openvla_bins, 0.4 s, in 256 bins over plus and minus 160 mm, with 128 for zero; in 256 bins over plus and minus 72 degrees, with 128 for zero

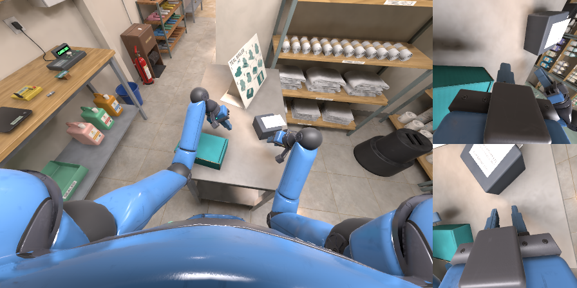R 273 -12 692, -13 2 99, 92 38 11, 30. L 64 -87 723, 59 45 67, 81 -27 -53, 0. Base. Camera 669, 0 -54 -84

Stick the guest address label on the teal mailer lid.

169 103 154 126 85 136 81 128 128 128 128 128 128 0 128 128 128
